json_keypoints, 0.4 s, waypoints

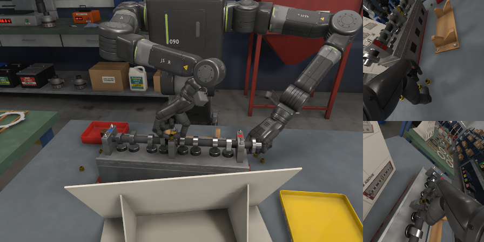R 467 6 162, 1 0 -100, 3 -100 0, 3, tips 18 33 107, 19 57 109, 6 45 63, -10 42 56, -22 42 51. L 316 280 19, 0 0 -100, -50 86 0, 24, tips 17 -20 106, 17 -74 108, 6 -44 74, -10 -40 66, -21 -39 59. Base. Camera 1079 128 582, -86 -13 -50, -13 99 -2
{"right": {"points": [466.7, 6.7, 282.2, 467.1, 17.8, 162.1, 467.6, -5.2, 162.2], "thumb": [18.2, 33.1, 106.9], "index": [19.1, 57.2, 108.5], "middle": [6.3, 44.9, 62.9], "ring": [-9.9, 42.3, 55.8], "little": [-21.8, 42.1, 51.0]}, "left": {"points": [315.9, 280.4, 138.8, 304.9, 299.2, 18.8, 326.8, 261.5, 18.8], "thumb": [17.0, -20.1, 106.2], "index": [16.5, -73.7, 107.6], "middle": [6.3, -43.7, 74.2], "ring": [-9.7, -40.4, 65.8], "little": [-21.4, -39.2, 59.3]}, "base": [0.0, 0.0, 0.000]}

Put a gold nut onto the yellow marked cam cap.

{"right": {"points": [469.5, 5.3, 281.1, 461.2, 16.8, 161.0, 478.3, -6.9, 161.1], "thumb": [18.2, 28.3, 106.8], "index": [18.5, 63.3, 108.1], "middle": [6.3, 44.4, 64.8], "ring": [-10.4, 41.9, 56.5], "little": [-21.1, 41.3, 51.6]}, "left": {"points": [316.1, 280.4, 138.6, 305.1, 299.2, 18.6, 327.1, 261.6, 18.6], "thumb": [17.0, -19.9, 106.2], "index": [16.1, -73.5, 107.6], "middle": [5.7, -43.7, 74.6], "ring": [-9.8, -40.0, 65.8], "little": [-21.3, -39.1, 59.7]}}
